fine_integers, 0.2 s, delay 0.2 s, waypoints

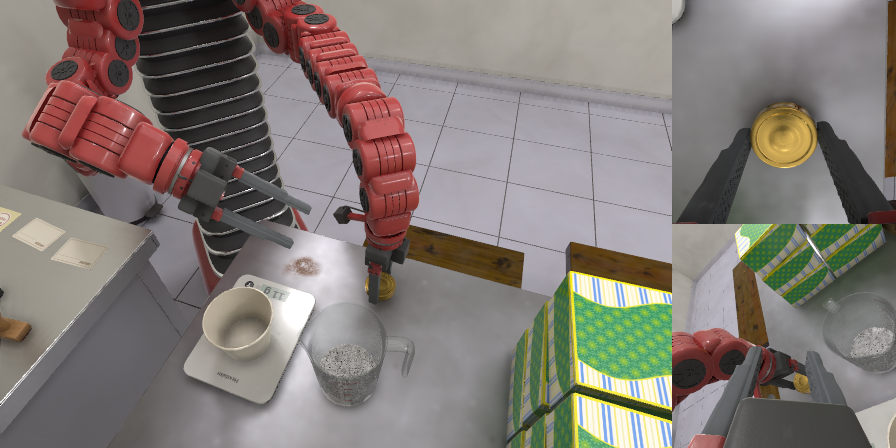R 741 0 297, 44 72 -54, 32 -68 -66, 40. L 724 154 31, 2 -2 -100, -66 75 -3, 60. Camera 1099 -82 695, -62 25 -74, 41 91 -4
74087,10,29697,-22204,-1415,-7029,4000,72378,15409,3083,-10960,29341,-381,5954

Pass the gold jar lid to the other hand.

75680,2563,26897,-22206,-1413,-7026,4000,74706,13248,12083,-10820,28295,-6845,4980
